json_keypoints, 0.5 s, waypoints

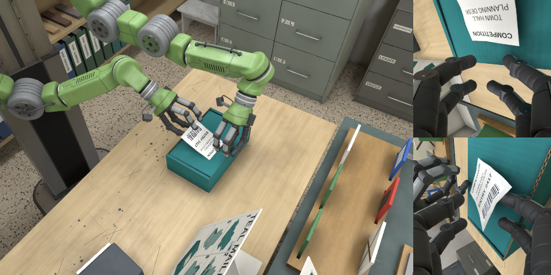R 538 243 132, 74 31 -59, -55 -22 -81, 41, tips 18 -29 146, 18 29 147, -18 29 146, -18 -29 147. L 669 263 114, 12 -54 -83, 7 84 -54, 32, tips 18 33 151, 18 -15 146, -18 -15 147, -18 14 146. Base. Camera 1067 -225 934, -45 45 -77, 70 71 1
{"right": {"points": [448.4, 205.8, 202.7, 554.4, 250.2, 156.6, 520.9, 236.4, 107.1], "thumb": [18.2, -28.7, 146.4], "index": [18.4, 28.7, 146.9], "middle": [-18.4, 29.2, 146.2], "ring": [-18.4, -28.8, 146.6]}, "left": {"points": [654.2, 328.8, 213.7, 670.5, 285.3, 100.1, 667.1, 241.7, 128.1], "thumb": [18.5, 32.8, 151.0], "index": [18.4, -15.0, 146.4], "middle": [-18.4, -14.6, 146.7], "ring": [-18.4, 14.4, 146.4]}, "base": [0.0, 0.0, 0.000]}

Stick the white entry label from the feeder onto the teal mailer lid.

{"right": {"points": [464.2, 207.6, 210.2, 568.7, 255.0, 163.7, 535.6, 240.2, 114.4], "thumb": [18.2, -28.1, 146.6], "index": [18.4, 29.5, 146.1], "middle": [-18.4, 28.8, 146.2], "ring": [-18.4, -28.9, 146.5]}, "left": {"points": [652.7, 329.0, 220.7, 669.1, 278.1, 111.9, 666.9, 249.2, 130.6], "thumb": [18.5, 15.1, 146.9], "index": [18.4, -14.9, 146.5], "middle": [-18.4, -14.7, 146.8], "ring": [-18.4, 14.7, 146.5]}, "base": [0.2, 0.8, 0.000]}
